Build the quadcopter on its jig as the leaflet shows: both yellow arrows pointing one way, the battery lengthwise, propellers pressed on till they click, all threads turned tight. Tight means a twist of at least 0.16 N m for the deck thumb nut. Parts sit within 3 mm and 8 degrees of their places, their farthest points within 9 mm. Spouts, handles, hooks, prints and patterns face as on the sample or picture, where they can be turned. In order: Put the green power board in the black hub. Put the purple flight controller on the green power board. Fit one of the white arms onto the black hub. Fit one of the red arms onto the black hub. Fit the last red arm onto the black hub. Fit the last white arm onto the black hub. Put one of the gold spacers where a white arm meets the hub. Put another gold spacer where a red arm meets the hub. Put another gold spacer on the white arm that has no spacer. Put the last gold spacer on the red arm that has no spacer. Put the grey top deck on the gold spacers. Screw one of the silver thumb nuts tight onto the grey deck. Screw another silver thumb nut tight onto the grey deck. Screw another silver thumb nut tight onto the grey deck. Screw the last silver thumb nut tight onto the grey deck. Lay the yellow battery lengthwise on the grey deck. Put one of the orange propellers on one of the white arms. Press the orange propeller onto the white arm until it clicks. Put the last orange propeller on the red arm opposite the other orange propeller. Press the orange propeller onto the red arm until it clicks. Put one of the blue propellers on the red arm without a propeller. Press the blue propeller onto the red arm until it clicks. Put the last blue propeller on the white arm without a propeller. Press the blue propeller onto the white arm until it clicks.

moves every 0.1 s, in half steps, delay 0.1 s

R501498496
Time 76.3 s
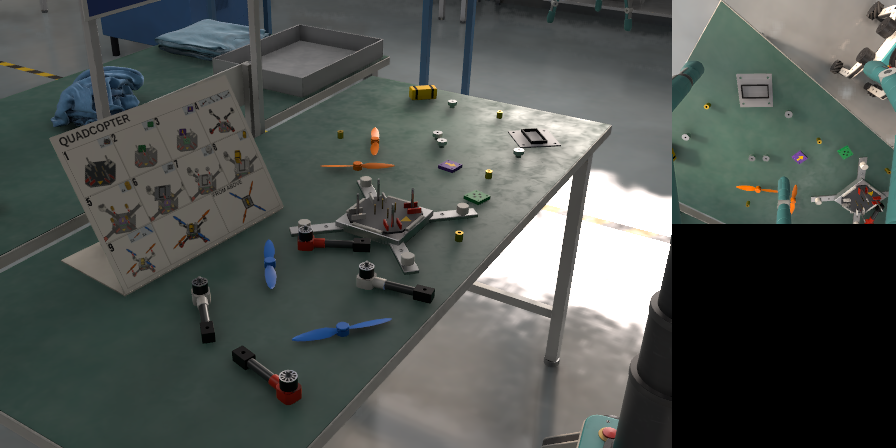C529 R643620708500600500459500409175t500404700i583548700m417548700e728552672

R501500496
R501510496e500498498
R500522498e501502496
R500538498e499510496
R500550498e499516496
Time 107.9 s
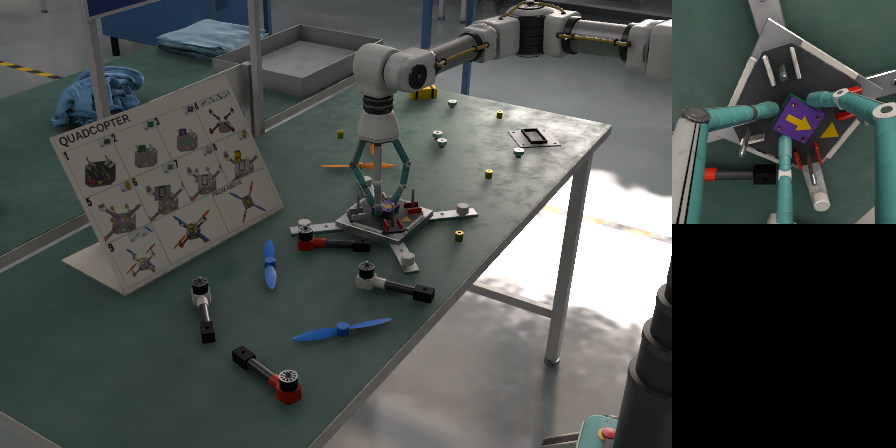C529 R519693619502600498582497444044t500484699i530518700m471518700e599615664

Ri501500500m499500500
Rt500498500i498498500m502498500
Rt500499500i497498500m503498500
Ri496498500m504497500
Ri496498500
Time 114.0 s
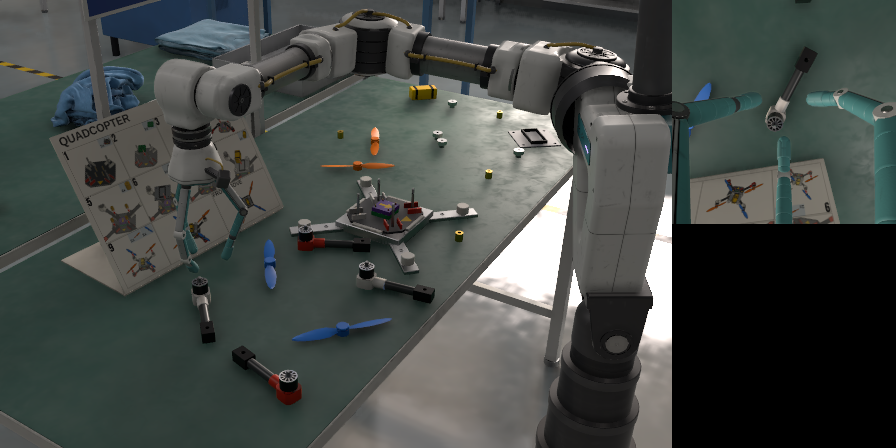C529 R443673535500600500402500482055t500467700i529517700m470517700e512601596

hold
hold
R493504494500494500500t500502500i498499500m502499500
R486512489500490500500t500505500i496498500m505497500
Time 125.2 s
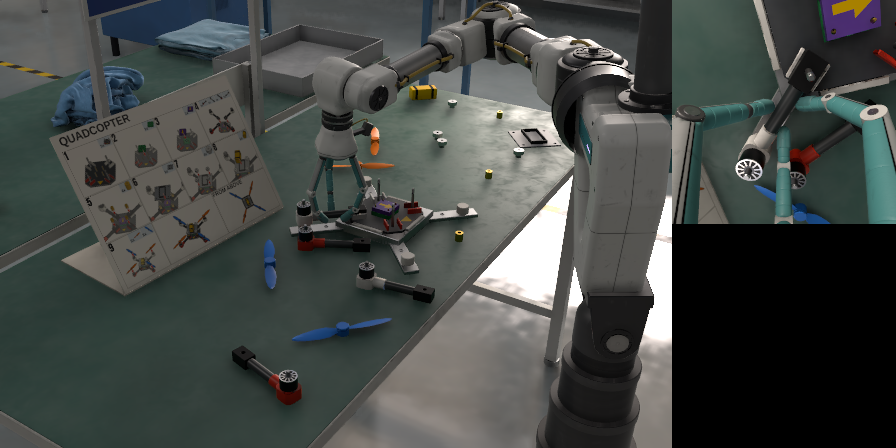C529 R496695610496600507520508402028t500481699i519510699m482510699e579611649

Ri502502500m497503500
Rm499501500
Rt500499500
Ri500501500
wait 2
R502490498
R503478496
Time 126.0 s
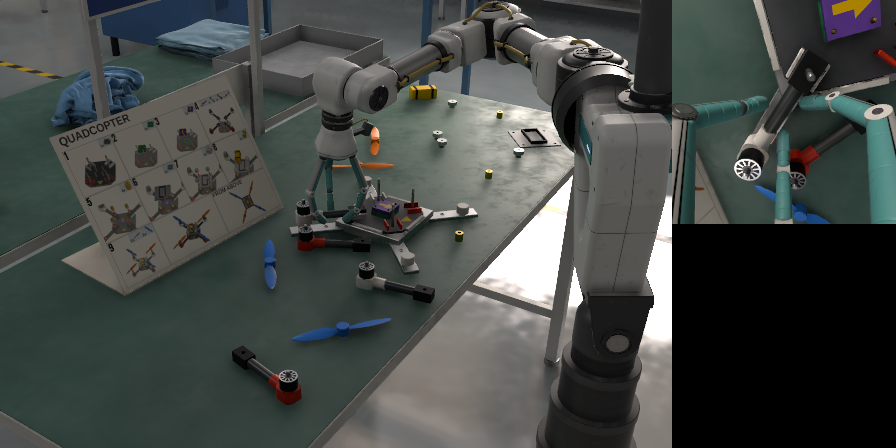C529 R496695610496600507520508402037t500475699i522513699m478512699e579611649

R502454492
R498432481500496500500
R491424453500488498500
R484428419500476498500
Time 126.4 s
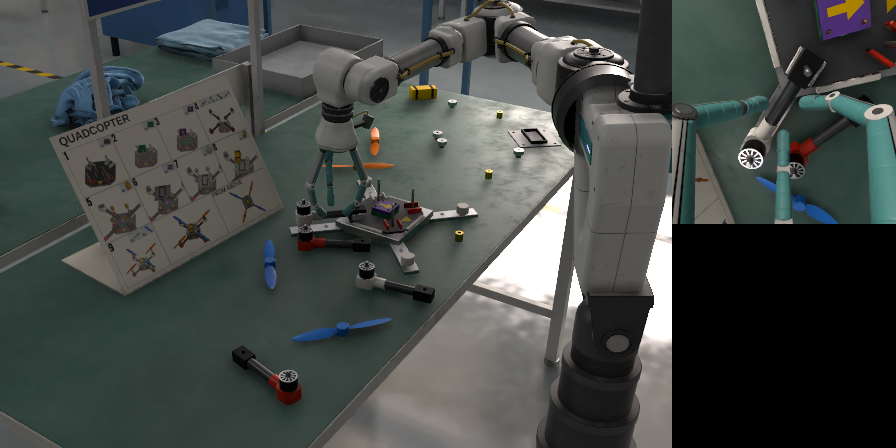C529 R496689610496600507520508402037t500475699i522513699m478512699e579610649

R475450383501466496500e417482477
R470472357499460496500e393486464
R467488344499456494500e379490453
R468496338499454496500e375494442
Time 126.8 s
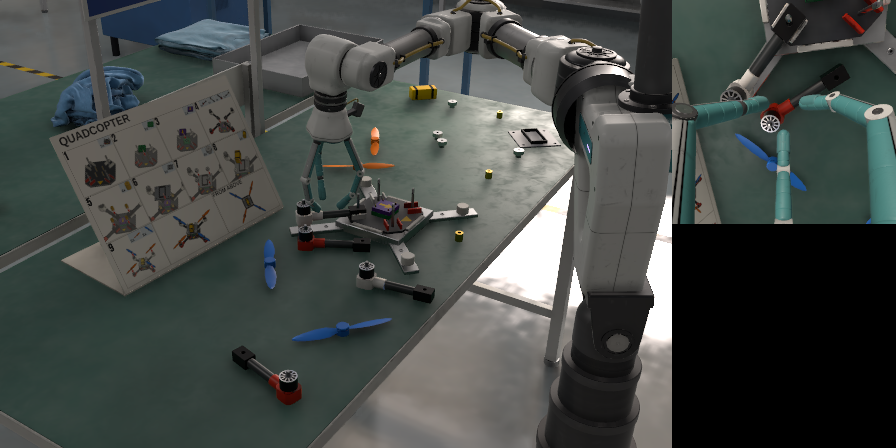C529 R492680594496600506536507407037t500475699i522513699m478512699e567607646

R466496338499452496500
R468498336496452497500
R468498338496452497500
R468498338496454497500e390500410
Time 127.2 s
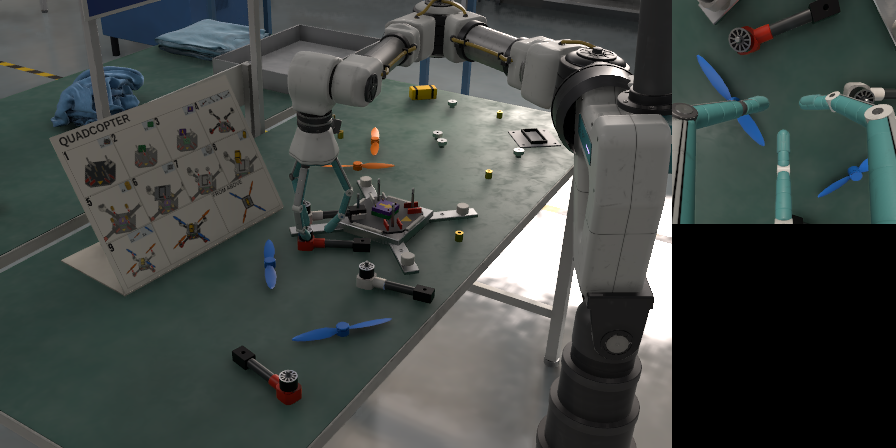C529 R487679567498600505560506420037t500475699i522513699m478512699e545606635

R466496338496454497500e392498398
R466496338496454497500e400496392
R466498338496452497500
R468498338496452497500
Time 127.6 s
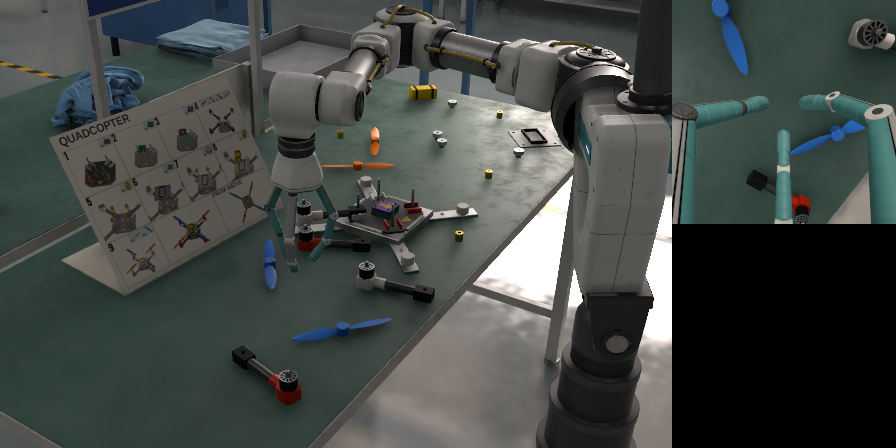C529 R481679540499600503579503439037t500475699i522513699m478512699e526605618

R468498338496452499500
R467500340496454499500
R471516351496458499500e443512378
R474530368498462500500
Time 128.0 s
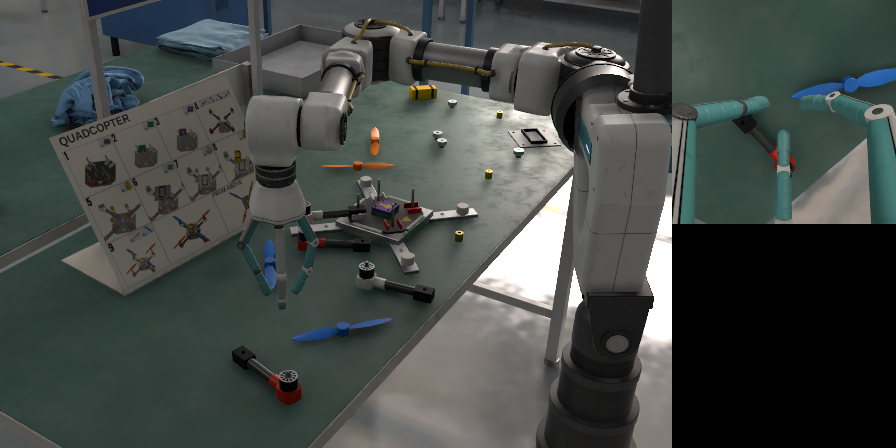C529 R475680514500600502593501463037t500475699i522513699m478512699e512606596

R482534407498472502500
R489528443
R497516475498492502500
hold
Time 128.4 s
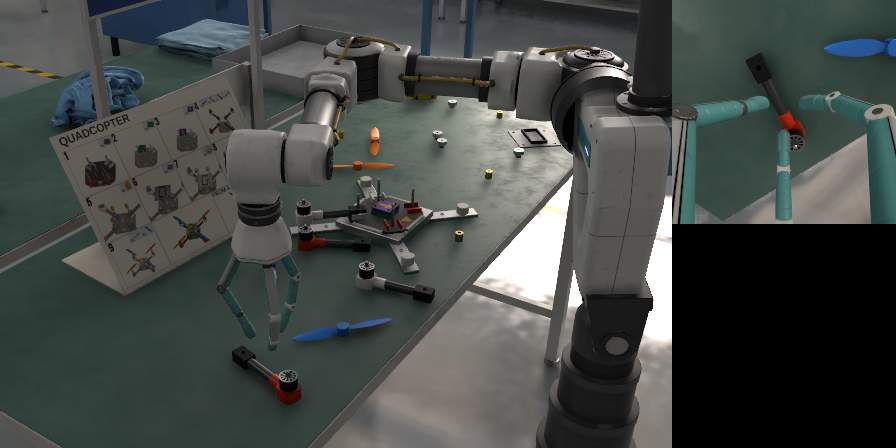C529 R472685496500600501598500480037t500475699i522513699m478512699e506609581

hold
hold
hold
R495504495500508500500t500499500m500501500
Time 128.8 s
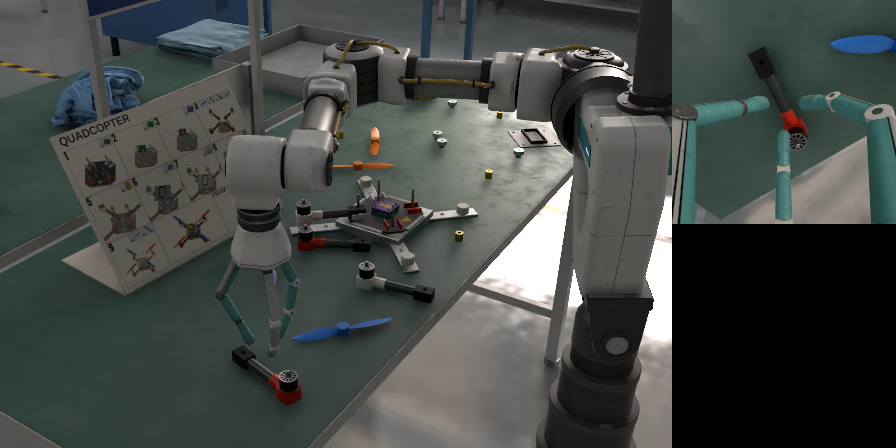C529 R471686495500600500598500481037t500475699i522513699m478512699e506610580

R489512492500516500500
R487530491500518500500
R489548492500516500500
R495558495
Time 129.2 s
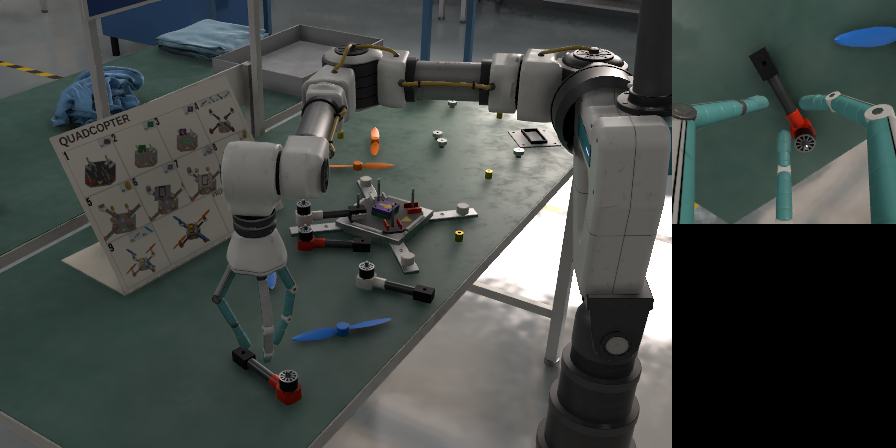C529 R470689494500600500597500474038t500474699i522513699m478513699e506611579

R499558496
R501548496
R502536498
R502522498
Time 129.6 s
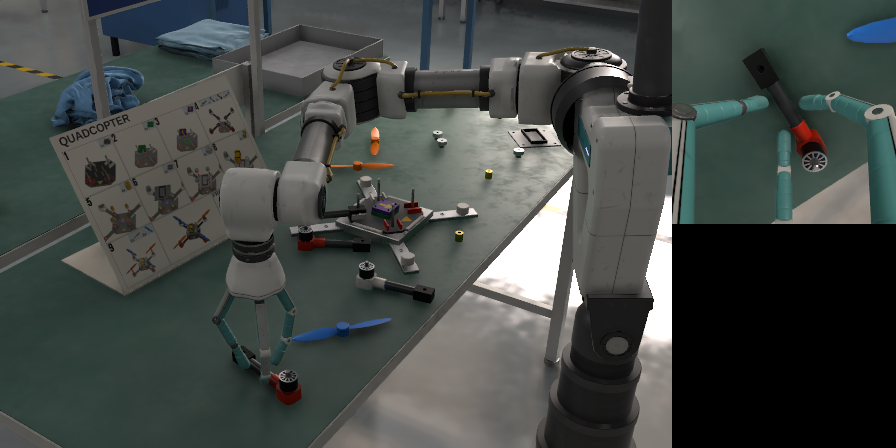C529 R469698494500600500596500471038t500474699i522513699m478513699e506617578

R502512498
hold
R500500498
hold
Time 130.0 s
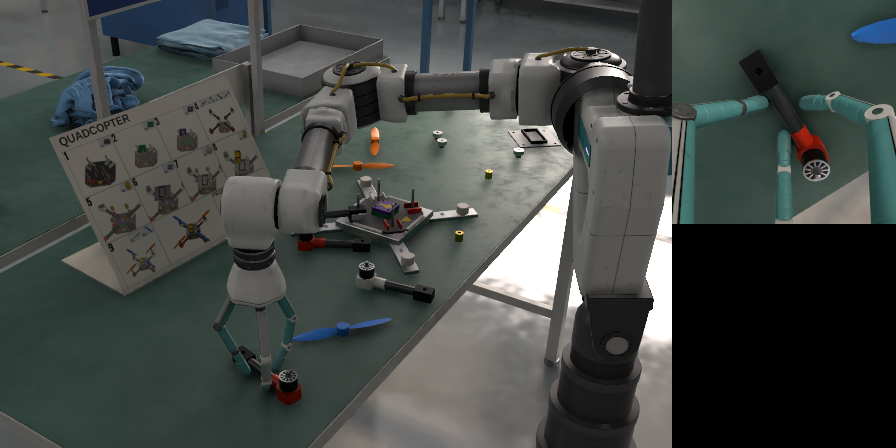C529 R469701494500600500596500471038t500474699i522513699m478513699e506619578

hold
Rt500506500i491495498m505497500
Ri490494497
Ri490494497
Ri490494496
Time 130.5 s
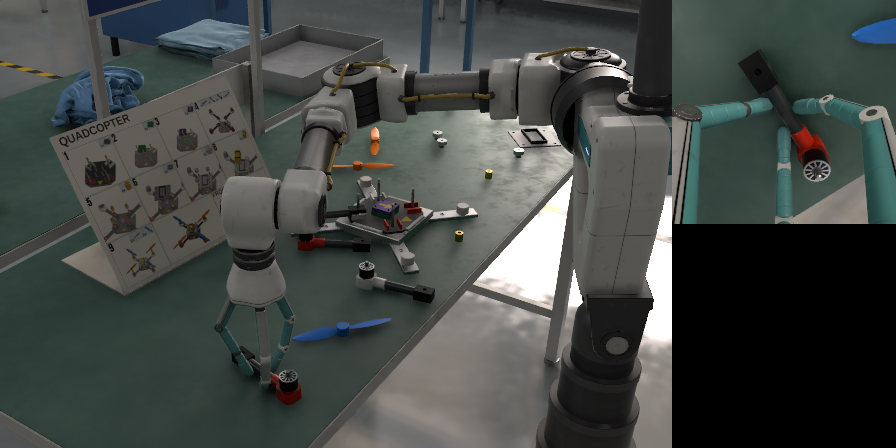C529 R469701494500600500596500471026t500480699i514508697m482510699e506619578

hold
Rt500502501i491495497m502500501
Rt500503501m504501500
Rt500504500m505501500
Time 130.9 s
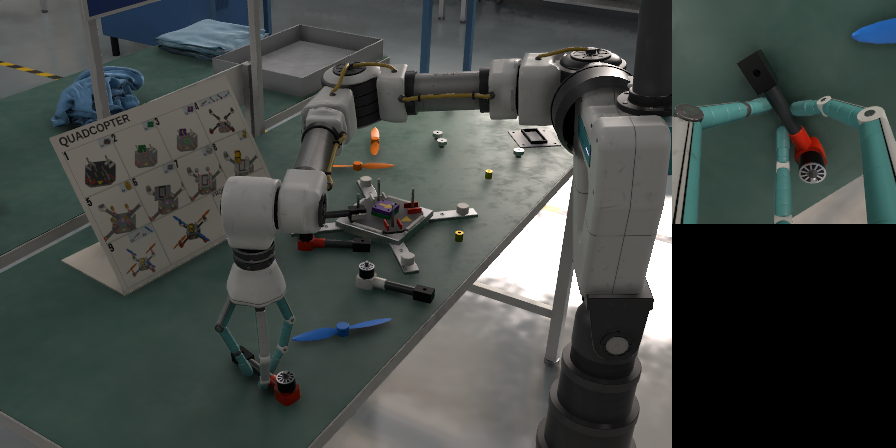C529 R469700494500600500596500471024t500479700i512507697m481509700e506619578

Rt500504499m506502499
Rt500504498m507502498
hold
hold
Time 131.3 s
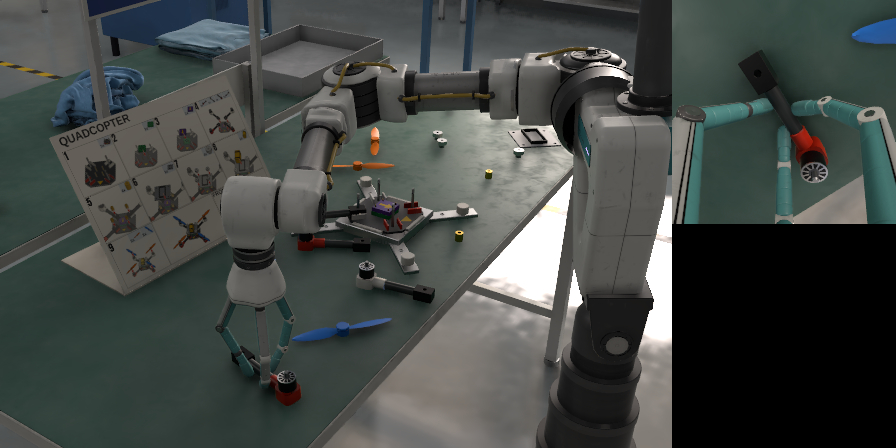C529 R469700494500600500596500471023t500481700i513508697m483511700e506619578

hold
R502492498
R502482498
R500458498e498472500
